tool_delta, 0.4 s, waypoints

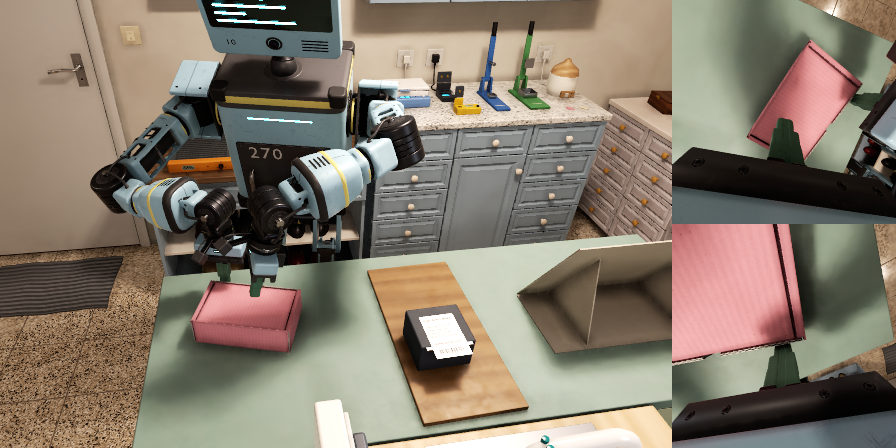R -256 814 918, -1 100 0, -99 -1 11, 0. L -158 721 780, -21 98 0, -24 -5 97, 0. Base. Camera 870, 1 57 82, 100 -2 0

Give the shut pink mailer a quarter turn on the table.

R500500514500501501504 L483472516507493444500 B499500500
